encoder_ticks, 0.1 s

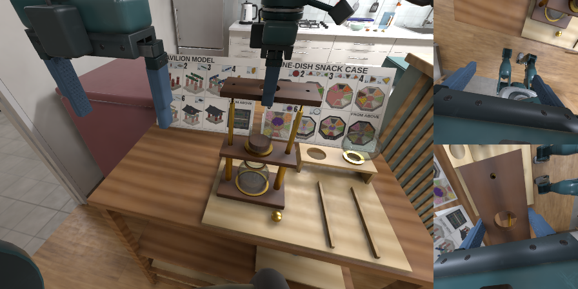R joints 120 5 -100 62 -60 98 147, 495 4 328, 0 0 -100, -100 0 0, 79. L joints 151 49 -110 118 -43 98 -115, 297 190 366, 0 0 -100, 0 -100 0, 110. Torso joints 385. Base. Camera 112 20 493, 75 18 -64, 23 -97 0
3416,2101,914,2757,1361,3165,3725,79,3771,2607,798,3389,1558,3164,739,110,385,0,0,2048

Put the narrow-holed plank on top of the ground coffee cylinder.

3415,2102,913,2758,1360,3163,3725,70,3771,2608,798,3389,1558,3164,739,110,385,0,0,2048
